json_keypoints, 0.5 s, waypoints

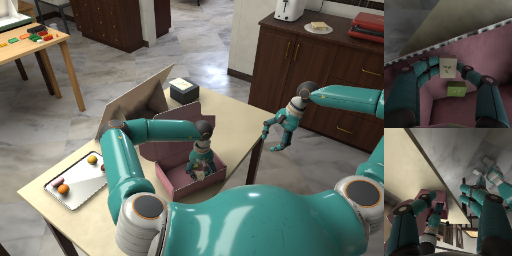R 502 -202 162, 1 38 -93, -90 -40 -18, 44, tips 0 -31 145, 12 30 147, -12 30 147. L 480 59 21, 0 0 -100, -5 100 0, 31, tips 0 24 145, 12 -24 146, -12 -23 146. Base. Camera -262 170 897, 76 -8 -64, -10 -100 1
{"right": {"points": [500.0, -247.3, 273.3, 530.3, -189.3, 167.8, 472.9, -215.1, 156.5], "thumb": [0.0, -30.8, 145.2], "index": [11.5, 30.4, 146.5], "middle": [-11.5, 30.2, 146.5]}, "left": {"points": [479.7, 59.1, 140.9, 478.2, 84.4, 20.9, 480.9, 33.8, 20.9], "thumb": [0.0, 24.1, 145.4], "index": [11.5, -23.9, 146.4], "middle": [-11.5, -23.4, 146.3]}, "base": [0.0, 0.0, 0.000]}

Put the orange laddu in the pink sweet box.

{"right": {"points": [500.0, -247.2, 273.5, 530.4, -189.3, 168.0, 472.9, -215.1, 156.7], "thumb": [0.0, -30.3, 145.1], "index": [11.5, 30.5, 146.5], "middle": [-11.5, 30.4, 146.5]}, "left": {"points": [479.6, 59.6, 140.7, 477.8, 89.8, 20.7, 481.1, 29.4, 20.7], "thumb": [0.0, 29.4, 145.4], "index": [11.5, -28.2, 146.4], "middle": [-11.5, -28.1, 146.3]}, "base": [-0.1, -0.1, 0.000]}
